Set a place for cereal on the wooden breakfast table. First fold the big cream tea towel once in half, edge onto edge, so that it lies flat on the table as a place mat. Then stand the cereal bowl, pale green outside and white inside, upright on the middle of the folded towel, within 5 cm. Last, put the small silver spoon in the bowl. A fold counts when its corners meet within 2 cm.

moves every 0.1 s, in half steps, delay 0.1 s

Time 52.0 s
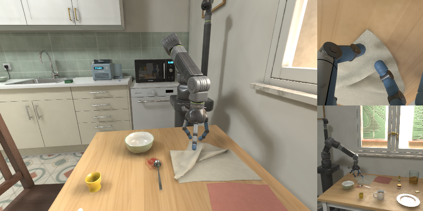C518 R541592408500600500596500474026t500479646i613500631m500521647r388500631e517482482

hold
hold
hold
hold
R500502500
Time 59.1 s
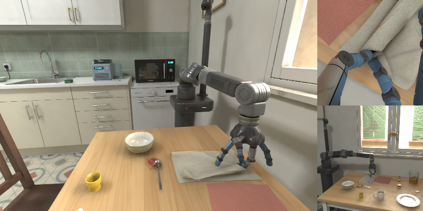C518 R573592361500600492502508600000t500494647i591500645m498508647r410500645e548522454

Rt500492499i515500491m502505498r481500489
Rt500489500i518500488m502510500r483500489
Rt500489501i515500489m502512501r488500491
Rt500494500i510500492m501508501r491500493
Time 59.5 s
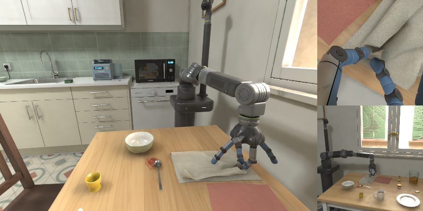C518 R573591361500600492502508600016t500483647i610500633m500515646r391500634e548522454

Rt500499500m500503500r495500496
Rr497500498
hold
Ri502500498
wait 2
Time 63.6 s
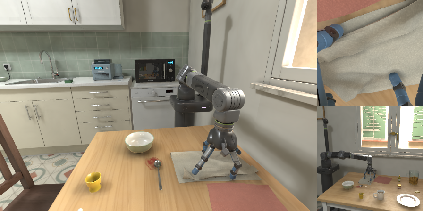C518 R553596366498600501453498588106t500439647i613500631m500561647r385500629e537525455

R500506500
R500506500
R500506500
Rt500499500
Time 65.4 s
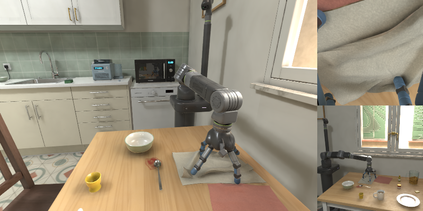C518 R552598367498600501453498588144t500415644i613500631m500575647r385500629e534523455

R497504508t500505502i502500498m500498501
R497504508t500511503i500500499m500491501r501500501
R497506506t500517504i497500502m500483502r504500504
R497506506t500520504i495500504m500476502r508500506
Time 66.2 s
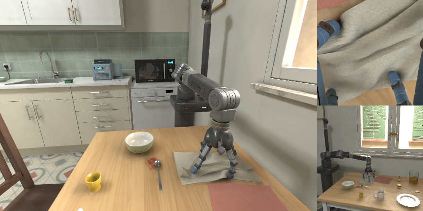C518 R551597368499600500453499588108t500434648i603500639m500557648r394500636e531521456

Rt500505499i502500498m500499499r501500501
Rt500505499i505500496m500498499r501500500
Rt500504500i506500496r499500499
Rt500503500i502500498m500498500r497500498
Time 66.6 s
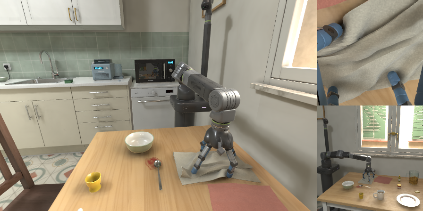C518 R551597369499600501453499588102t500438646i604500638m500556647r398500639e531521456

Rt500503500i502500498r495500497
Ri502500498r496500497
Rt500498501i504500497m500504501r497500497
R502504500t500489501i506500495m500514501r496500497
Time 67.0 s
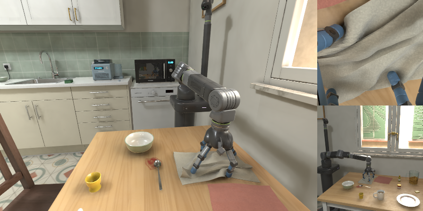C518 R551597369499600501453499588100t500440646i607500635m500556647r394500636e531521456

Rt500484500i507500494m500520500r495500496
Rt500485499m500518499r494500495
Rt500489498m500514498
Rm500507499r496500497
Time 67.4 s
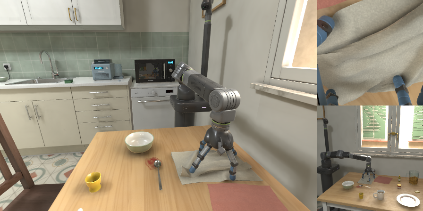C518 R551597369499600501453499588139t500422646i614500629m500577647r391500634e531521456

Rt500496499m500501500
Rm500498500r496500497
Rr496500496
Rm500498500
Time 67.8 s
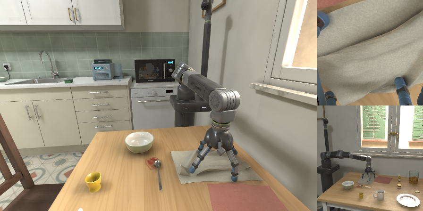C518 R551598369499600501453499588143t500418645i614500629m500577646r388500631e531522456

R500500498t500501501r497500497
Rt500502501r497500498
R503502496t500503501
Rt500503501
R500500498t500503501
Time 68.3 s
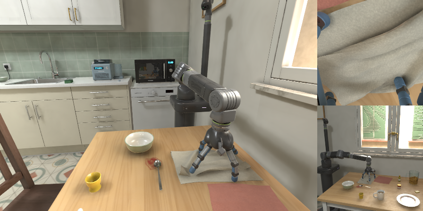C518 R552597368499600501453499588140t500420646i614500629m500577646r387500630e532522456

R500496500t500503501
R500486500
R500474500
R500454500
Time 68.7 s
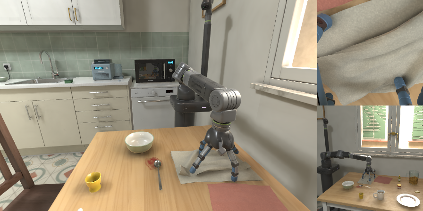C518 R552596368499600501453499588137t500423647i614500629m500577646r386500629e533521456

R500440500
R500432500t500499499
R500434500
R500448502
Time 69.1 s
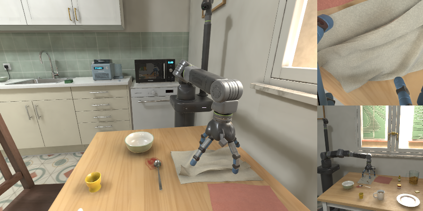C518 R552586368499600501453498588137t500423647i614500629m500577646r386500629e533517457

R500464502
R500480500
hold
hold
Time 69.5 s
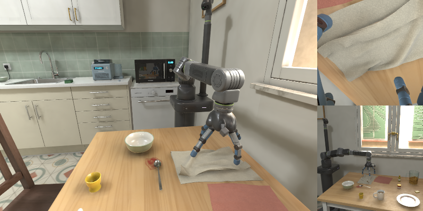C518 R552581368499600501453498588138t500423646i614500629m500577646r386500629e534515457

hold
hold
R487496494489486504500
R472492485478472511500
R456488481469460515500
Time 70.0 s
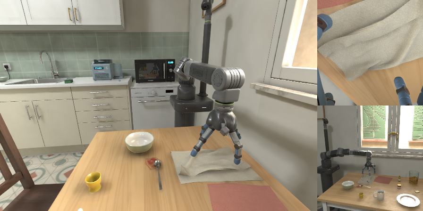C518 R551580367497600498450500586138t500423646i614500629m500577646r386500629e531513459

R455488479467454517500
R453488478465452517500
R453488476465452517500
R451488476465452517500
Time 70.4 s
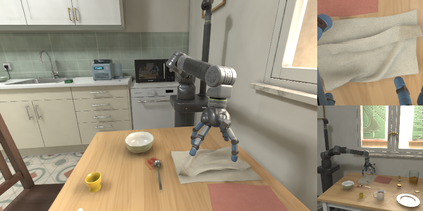C518 R543578363491597477428509569138t500423646i614500629m500577646r386500629e520504465

R451488476465450517500
R451488476463450518500
R451486476463450518500
R451488478465452517500
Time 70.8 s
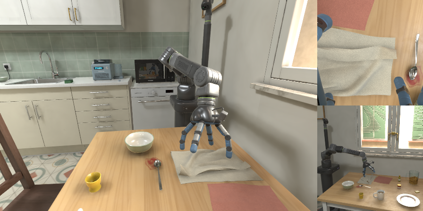C518 R535576359490590457412513546138t500423646i614500629m500577646r386500629e513501471

R449488476465452517500
R449488476465452517500
R449490476463452516500
R453490478465454517500
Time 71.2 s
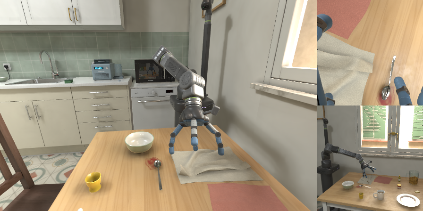C518 R526573353498576435401508512138t500423646i614500629m500577646r386500629e501500479

R457490479469460515500
R472494485480474509500
hold
R496498497496496501500
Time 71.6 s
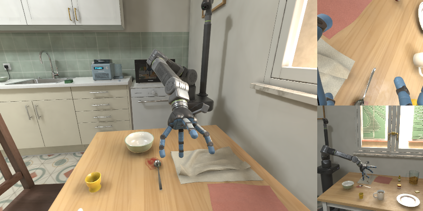C518 R520571350508565424400501490138t500423646i614500629m500577646r386500629e495505483

hold
hold
hold
R501516492
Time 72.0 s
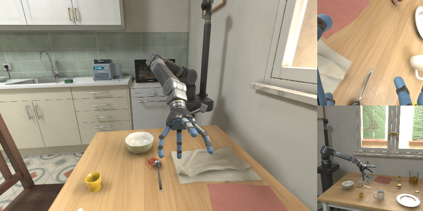C518 R519571350508564424401500489138t500423646i614500629m500577646r386500629e495504483

R503530482
R507538471
R508532465
R508520461
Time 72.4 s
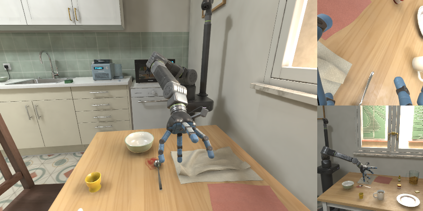C518 R520575347508564424401500489138t500423646i614500629m500577646r386500629e496509479

R507510459
R509504457
R509502459
R510500461
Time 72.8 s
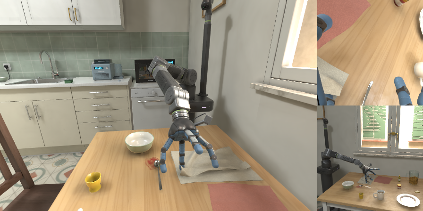C518 R521578339508564424401500489138t500423646i614500629m500577646r386500629e500515474

R510500461500500500500
R510500461
R510500461
R510498461
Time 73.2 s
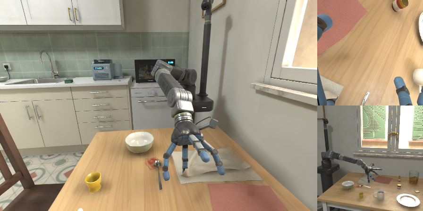C518 R523578333508564424401500489138t500423646i614500629m500577646r386500629e505520469

R508498463
R507484469
R506468475
R503454480
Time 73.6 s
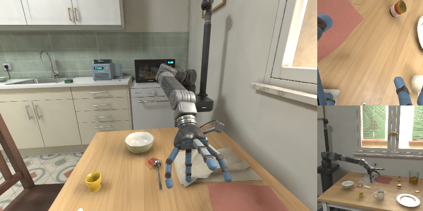C518 R524576327508564424401500489138t500423646i614500629m500577646r386500629e510524464

R502452486
R501464492
hold
hold
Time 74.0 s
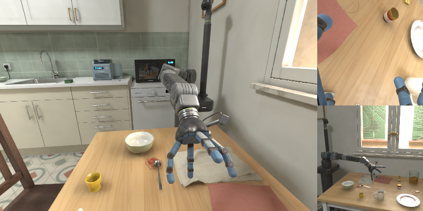C518 R525569325508564424401500489138t500423646i614500629m500577646r386500629e512523463

hold
hold
hold
R518504513507514495500t500506500m500494500
R536510528512528488500t500512500m500488500
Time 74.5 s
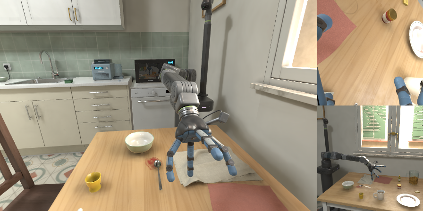C518 R525569324508564424401500490138t500423646i614500629m500576646r386500629e512523463

R556516545519542481500t500512500m500488500
R562522554522550477500t500508500m500488500
R568522559524556475500t500505500m500488500
R569522562524558475500t500504500m500489500
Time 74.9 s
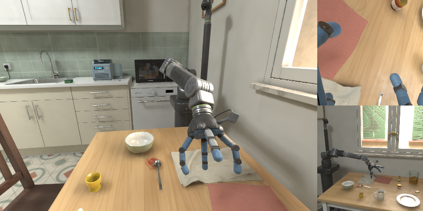C518 R535572333497573432403513519107t500437646i614500629m500560646r386500629e517512464

R569520562524558475500t500506500m500495500
R569522562526558476500t500508500m500497500
R571522562526558474500t500498500m500497500
R571522562526558474500t500501500i499500501m500489499r502500502
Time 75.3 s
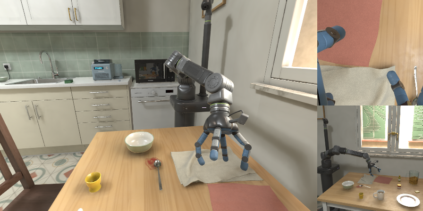C518 R545576343488582444415521549095t500443646i614500629m500554646r386500629e522507463

R570522560524558475500t500501500i501500500m500499500r499500500
R570522560524556475500t500505500
R570522560524556475500t500504500
R570522560526556474500t500503500
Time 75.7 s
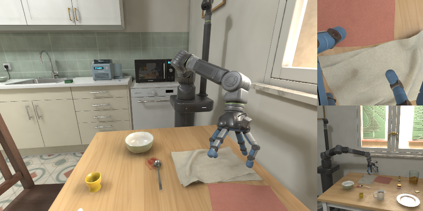C518 R559580355485592464444523580091t500445646i615500629m500552646r386500630e532506460

R570522560526558474500
R570522560526558476500
R568522559524556475500
R568522559524554475500
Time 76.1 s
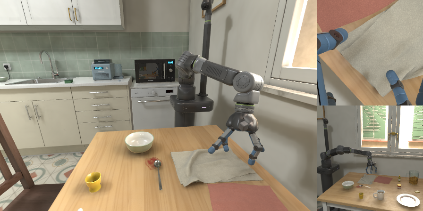C518 R571584366491598482477515596090t500447646i615500629m500552646r386500630e537509458

R558520554522550477500
R550518544519540481500
R528510527512526488500
R514506512
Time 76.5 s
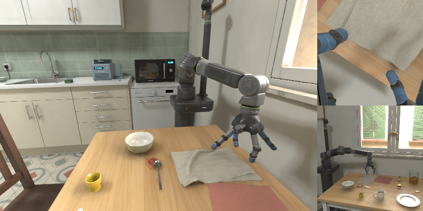C518 R580587374499600494504506600090t500447646i615500629m500552646r386500630e538510458

hold
hold
hold
R500518502500498500500
R498536502500496502500
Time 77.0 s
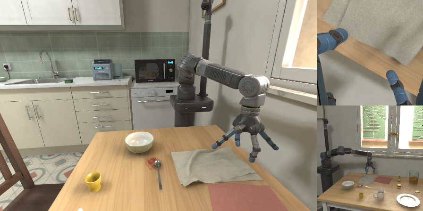C518 R581588375500600495505505600090t500447646i615500629m500552646r386500630e538510458

R496546501500490502500
R494542501500486500500
R492532501504480501500
R490522498508478499500
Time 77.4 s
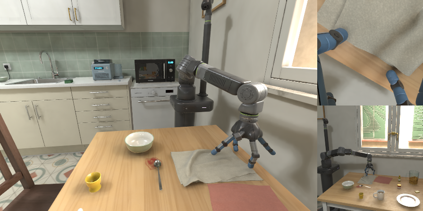C518 R580595375500600496498504600090t500447646i615500629m500552646r386500630e538514457

R492512499508484501500
hold
R500502500502496500500
hold
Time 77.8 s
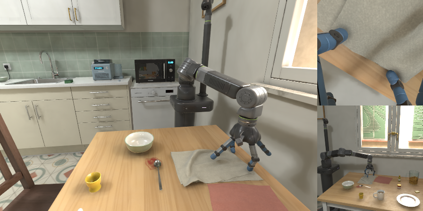C518 R579597375500600499491501600090t500447646i615500629m500552646r386500630e539516456

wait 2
R500500500
R500502500
R500504500
R500506500
R500506500
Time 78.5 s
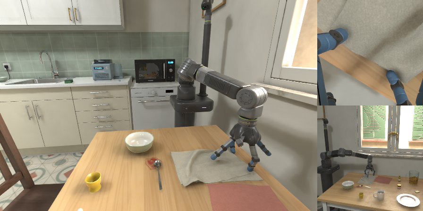C518 R579597375500600500490500600090t500447646i615500629m500553646r386500630e539517456

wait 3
R501504496t500494501m500507501
R501504492t500487500m500514500
R502506488t500483500m500519500
R502506486t500485499m500518499
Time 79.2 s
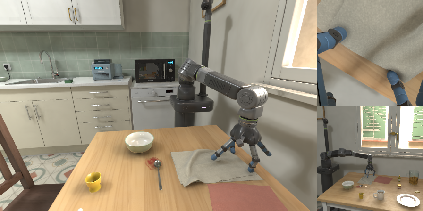C518 R579597374500600500490500600104t500439647i615500629m500559647r386500630e540518455

R500506486t500490499m500514499
R502504490t500495499
R501502494t500499499
R501498496t500505501m500502500
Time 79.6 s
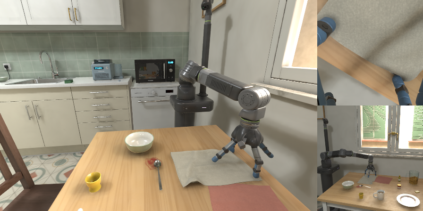C518 R579597372500600500490500600128t500427646i615500629m500572646r386500630e543520455

R500488498t500513501i498500501m500489501r501500500
R502474498t500519501i495500504m500479502r504500503
R504454501t500519500i494500505m500474501r506500505
R506440501i494500505r506500504
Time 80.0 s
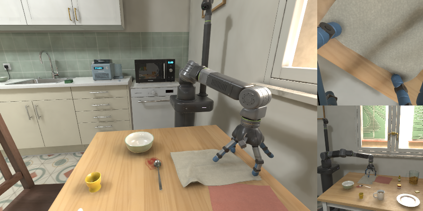C518 R579596372500600500490500599108t500440647i612500631m500564647r390500633e543519455

R504438501t500487500i504500497m500511499r496500497
R502448500
R502468500
R502484500
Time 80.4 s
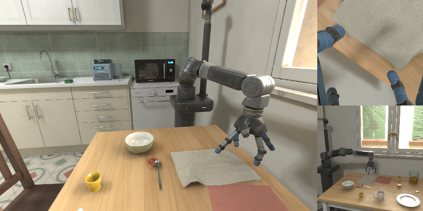C518 R580585372500600499490501600111t500436647i614500630m500562647r391500634e544515456

Rr496500496
Rr496500496
hold
Rr498500498
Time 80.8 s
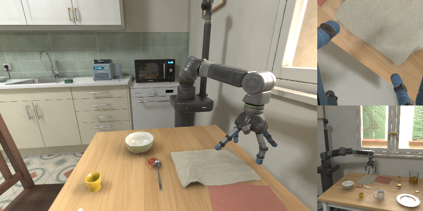C518 R580584372500600499490501600116t500433647i614500629m500566647r390500633e544514456

Rt500499500i499500501m500502500r499500499
Rt500494501i492500506m500506501r505500503
Rt500489501i484500512m500513501r513500508
Rt500485500i478500513m500512500r519500510
Rt500488499i479500511m500513499r514500507
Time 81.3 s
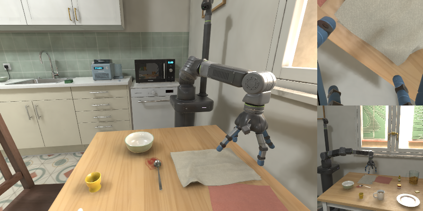C518 R580584372500600499490501600135t500425648i604500638m500576648r402500642e544514456

Rt500493499
Rr504500501
Rt500498500
Rt500499500
